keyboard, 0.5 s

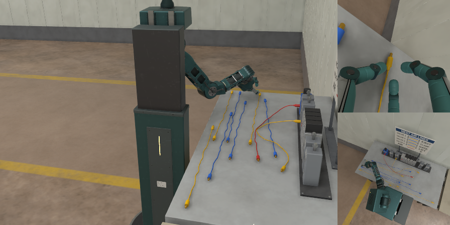R 495 815 2157, 61 56 57, 79 -42 -44, 30, tips 0 -23 152, 20 12 152, -20 12 152. Base. Camera 874, -1 40 91, 100 4 0

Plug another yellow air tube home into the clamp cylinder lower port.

> d21 f7 w15 q1
